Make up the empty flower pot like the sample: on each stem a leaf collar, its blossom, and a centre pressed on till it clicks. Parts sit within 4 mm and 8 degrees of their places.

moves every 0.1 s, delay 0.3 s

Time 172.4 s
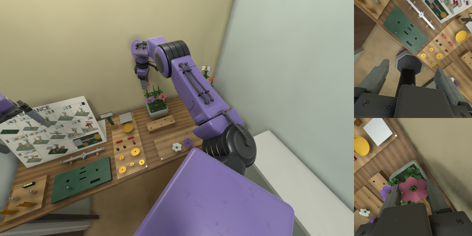C552 R452629411491600501503499600053e498550341 L391585295500600500557500582094e429523220 E445552

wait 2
R500506500
R500512500
R500514500
R500510500
R500506500
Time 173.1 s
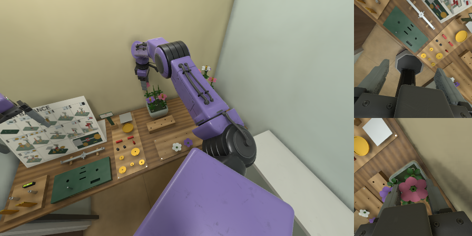C552 R452630411491600501503499600053e498551342 L391585295500600500557500582094e429523220 E445552

hold
hold
hold
hold
R500500500500500500510
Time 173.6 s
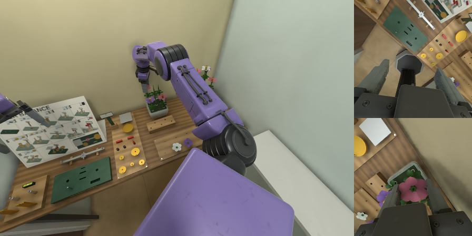C552 R452635411491600501503499600053e497553342 L391585295500600500557500582094e429523220 E445552

R500500500500500500508
hold
hold
R500498500
R500491500
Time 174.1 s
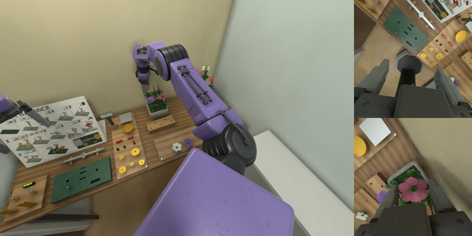C552 R452635411491600501503499600061e498553342 L391585295500600500557500582094e429523220 E445552

R502483500
R510479498
R521482495500501500503e510473495
R536491489499502500500e517465492
R549501483499504500500
R556509478500506500500
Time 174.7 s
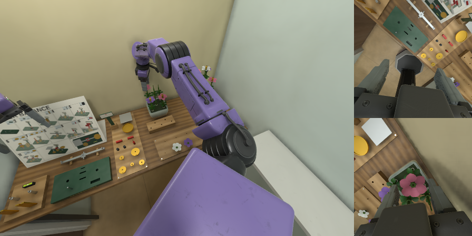C552 R453630411491600501503499600061e499549341 L391585295500600500557500582094e429523220 E445552

R557513474500507500500
R554516469499507500500
R551518466499508499500
R548520463499508499500
R545521461500508499500
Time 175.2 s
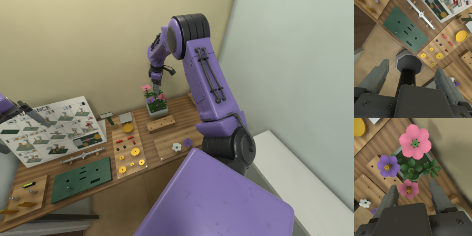C552 R474631403491600502510499599064e510532337 L391585295500600500557500582094e429523220 E445552

R542522458499508500500
R539523456499508500500e512488491
R536524453499509500500e510491493
R533525452500509499500e510494495
R529527450500508499500e512498500
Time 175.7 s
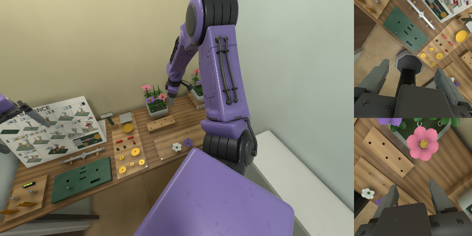C552 R497640386491600503523499597064e520522332 L391585295500600500557500582094e429523220 E445552

R525528449499508499500
R522530448499507500500
R518531448499507500500
R514534450500506500500
R511535454500506499500
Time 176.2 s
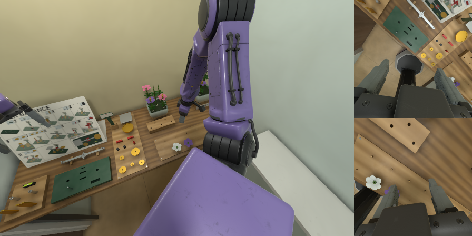C552 R511651365492600504535500594064e526520331 L391585295500600500557500582094e429523220 E445552

R506532466500504500500
R503526479
R501516491500501500500
hold
hold
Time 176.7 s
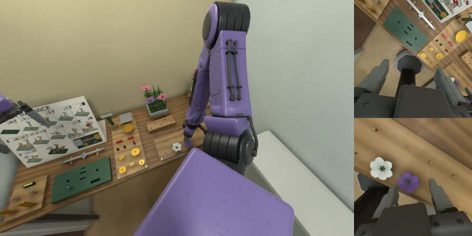C552 R519669341492600504546500589064e531530340 L391585295500600500557500582094e429523220 E445552

hold
hold
hold
R499509499500501500500
R498517498500502500500
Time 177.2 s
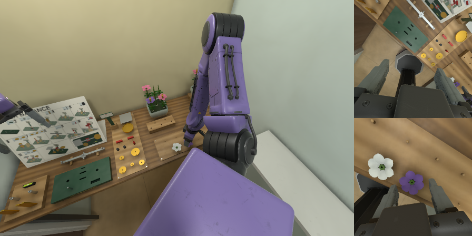C552 R519673339492600504546500589064e531535343 L391585295500600500557500582094e429523220 E445552

R498520498
R499516498
R499510499
R500505499
hold
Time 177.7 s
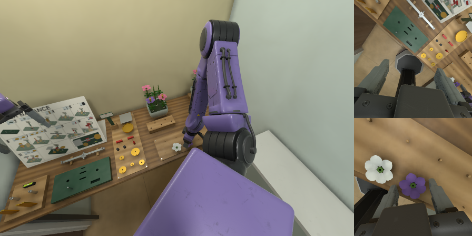C552 R518678338493600504548500588064e530540346 L391585295500600500557500582094e429523220 E445552

hold
R500500500
R500500500500500500484
hold
hold
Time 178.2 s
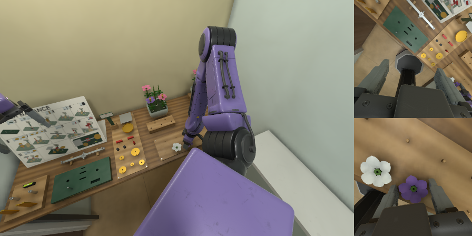C552 R518680338492600504548500588064e531543348 L391585295500600500557500582094e429523220 E445552

hold
R500500500500500500494
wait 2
R500492500
R500483501
R497474505
R493469511500499500500
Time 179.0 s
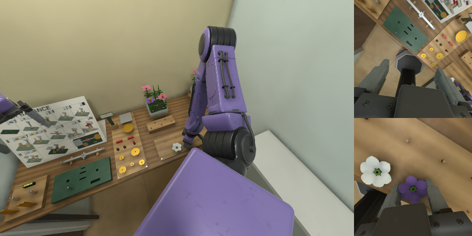C552 R518680338492600504548500588053e531543348 L391585295500600500557500582094e429523220 E445552

R486465522500496500500
R480462532500494500500
R477462539500492500500
R476463541499491500500
R475464542499490500500
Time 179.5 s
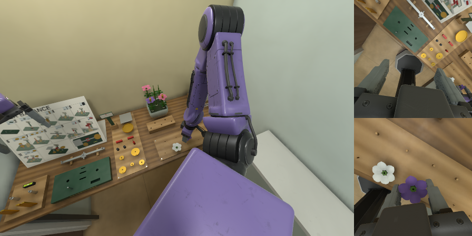C552 R516669342492600504546500589053e528530340 L391585295500600500557500582094e429523220 E445552

R474465543500489500500e486488483
R474466543500489500500e487493487
R474467543500489500500
R474467543500489500500
R474468543501489500500
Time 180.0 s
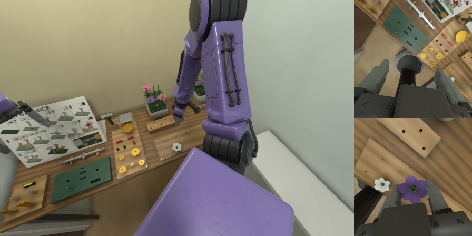C552 R503649363492600502531500595053e521519328 L391585295500600500557500582094e429523220 E445552

R474469544501489501500
R474469544500489501500
R474469545500489500500
R473471545500489500500
R473472545501490500500
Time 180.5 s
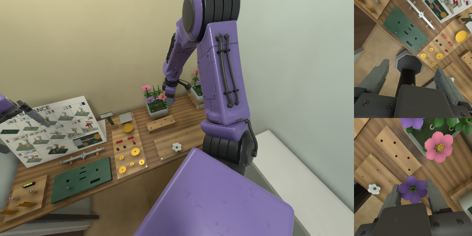C552 R491634384491600501513500599053e517519327 L391585295500600500557500582094e429523220 E445552

R473473545501491501500
R472474546501491501500
R473478545501492501500
R479487536501495500500
R485497525
